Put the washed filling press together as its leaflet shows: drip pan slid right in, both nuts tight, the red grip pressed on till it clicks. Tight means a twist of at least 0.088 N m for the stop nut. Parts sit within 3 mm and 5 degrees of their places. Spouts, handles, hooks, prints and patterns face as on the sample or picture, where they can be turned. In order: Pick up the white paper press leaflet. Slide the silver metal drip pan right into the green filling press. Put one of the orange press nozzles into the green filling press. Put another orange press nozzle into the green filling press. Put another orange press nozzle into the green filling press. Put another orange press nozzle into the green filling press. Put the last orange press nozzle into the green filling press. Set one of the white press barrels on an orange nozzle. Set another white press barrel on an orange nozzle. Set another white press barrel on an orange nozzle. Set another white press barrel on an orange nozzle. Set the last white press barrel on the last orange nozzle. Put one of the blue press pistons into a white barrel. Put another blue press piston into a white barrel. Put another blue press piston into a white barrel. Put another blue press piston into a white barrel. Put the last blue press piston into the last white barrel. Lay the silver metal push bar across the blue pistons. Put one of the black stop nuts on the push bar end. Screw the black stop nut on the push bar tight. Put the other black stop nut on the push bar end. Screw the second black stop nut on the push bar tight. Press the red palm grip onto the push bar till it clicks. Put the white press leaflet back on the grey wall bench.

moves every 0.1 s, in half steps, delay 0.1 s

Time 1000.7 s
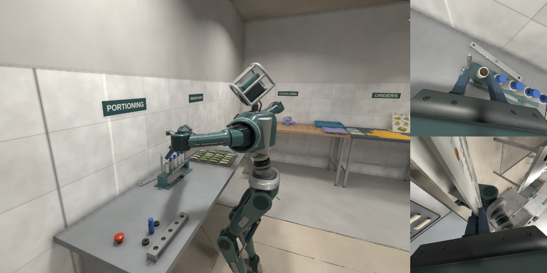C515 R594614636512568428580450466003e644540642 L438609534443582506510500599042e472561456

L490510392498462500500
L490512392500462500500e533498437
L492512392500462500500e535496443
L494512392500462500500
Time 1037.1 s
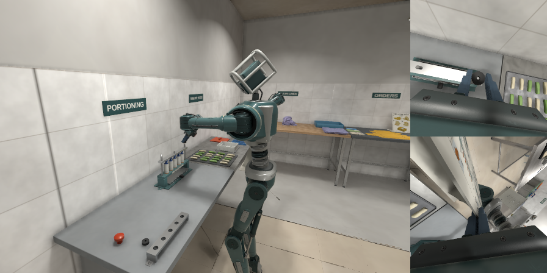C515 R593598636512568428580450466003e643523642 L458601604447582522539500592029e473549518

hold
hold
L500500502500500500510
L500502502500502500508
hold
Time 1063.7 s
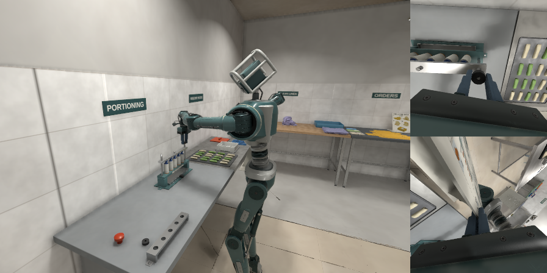C515 R593598636512568428580450466003e643523643 L459605603500600500571500570029e482551532

L500498500500564500500
L500498500500524500500
hold
hold
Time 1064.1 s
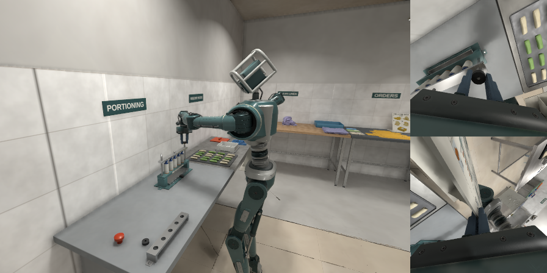C515 R593598636512568428580450466003e643523643 L459605603500600500588500547029e482550532

L500498500500454500510
L500498500500408500508
L500500500500390500500
L500502500500388500500e500500502
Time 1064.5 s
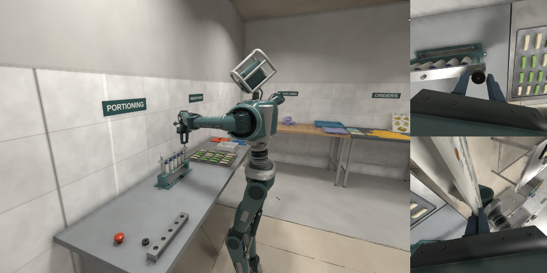C515 R594598636512568428580450466003e643523643 L459605603500600500561500580037e482550532

L500502500500388500500
L500500498500388502500
L500500498500388502500
L500500500500390500500e502500504
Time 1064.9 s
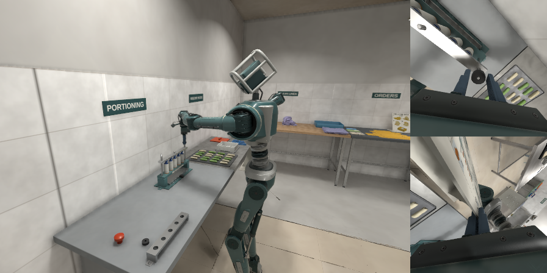C515 R593598636512568428580450466003e643523643 L459605603500600500472500596037e482551532

L500500500500390500500
L500500500500388500500
L500502500500388500500
L500500500500390500500e500498500
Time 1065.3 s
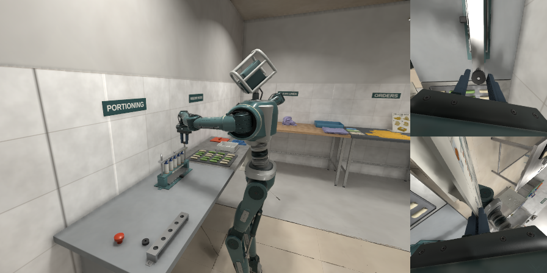C515 R593598636512568428580450466003e643523643 L459605603501600500410501544037e482552532

L500498500500390502500
L500498500500388502500
L502500500500388500500
L500502500500390500500
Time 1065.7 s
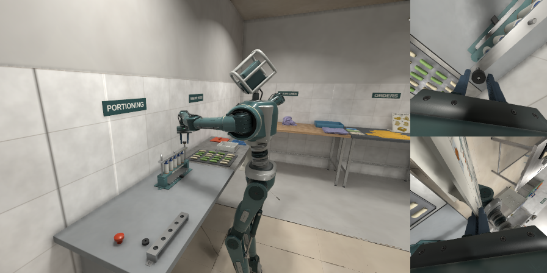C515 R593598636512568428580450466003e643523643 L459605603500600500404500474037e482552532

L500500500500390502500e500500498
L500500500500388502500
L500498500502388500500
L500500500502390500500
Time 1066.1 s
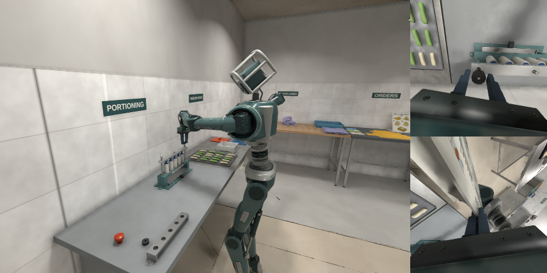C515 R593598636512568428580450466003e643523642 L459605603500600500463500407037e482553532

L498500500500390502500e502502500
L500502500500388500500
L502500500500388500500
L500500500500390500500
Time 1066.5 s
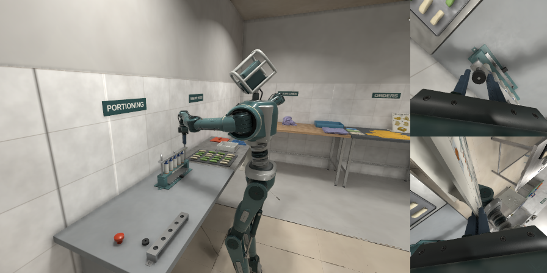C515 R593598636512568428580450466003e643523642 L459605603500600500534500406037e483554532

L500500500500390502500e500500500
L500500500500388502500
L500500500500388502500
L500500500500404500488
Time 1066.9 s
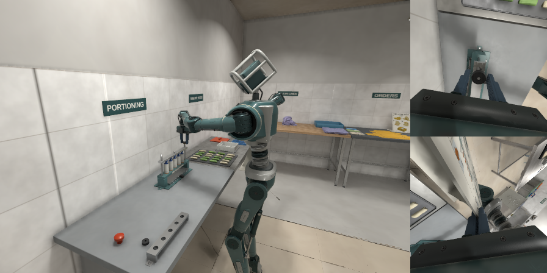C515 R593598636512568428580450466003e643523643 L459605603500600499596500471037e483555533

L500500500500482500500
L500500500500564500500
L500500500500604500500e496492496
L500500500500610498500
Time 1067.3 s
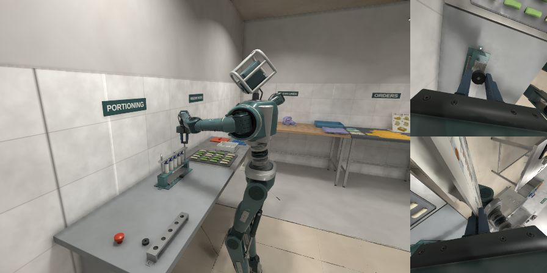C515 R593598636512568428580450466003e643523643 L459605603500600500586500449029e483555533

L500500500500610498495
L500500500500612500500
L500500500500612498500
L500500500500610498500e496488500
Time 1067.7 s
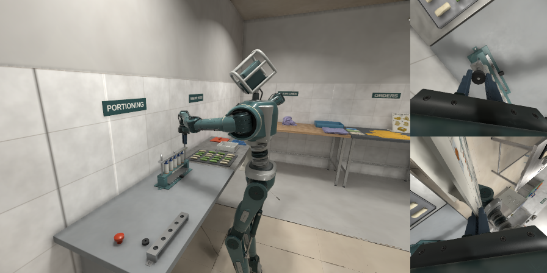C515 R593598636512568428580450466003e643523643 L459605603500600500520500402029e483554532

L500500500500610500500
L500500500498612500500
L500500500498612500500
L500500500500612500500
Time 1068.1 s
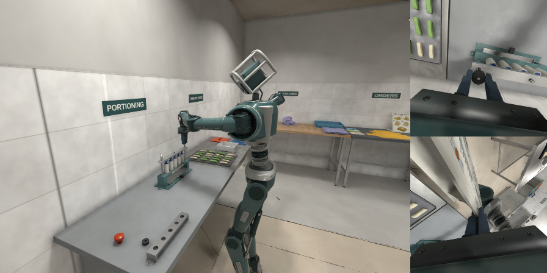C515 R593598636512568428580450466003e643523642 L459605603500600500442500419029e482553532

L500500500498610498500
L500500500498610498500e502490504
L500500502500612500500
L500500502500612500500
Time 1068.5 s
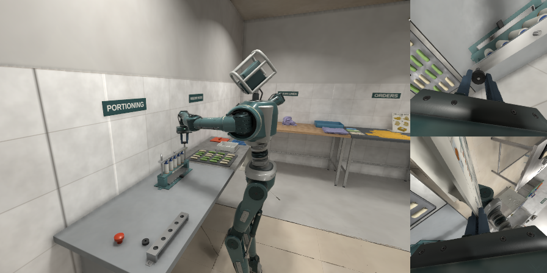C515 R593598636512568428580450466003e643523642 L459605603500600500401500488029e482552532

L500500502500612500500
L500500502500612498500
L500500502500612498500
L500500500500606498500e498490500
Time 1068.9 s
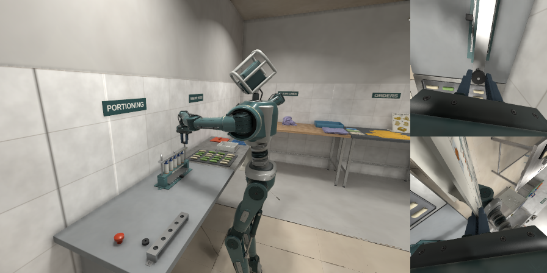C515 R593598636512568428580450466003e643523642 L459605603501600500424501565030e482552532

L500500500500472500500
hold
hold
hold
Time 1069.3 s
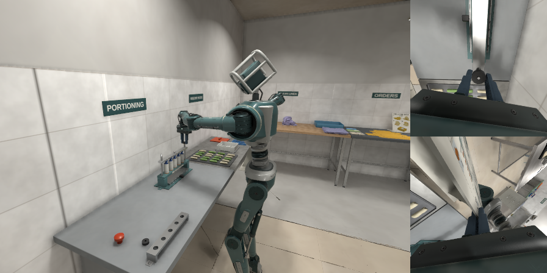C515 R593598636512568428580450466003e643523642 L459605603501600500416501555029e482551532

hold
L498500500500518500500
L498500500500536500500
L498500500500544500500
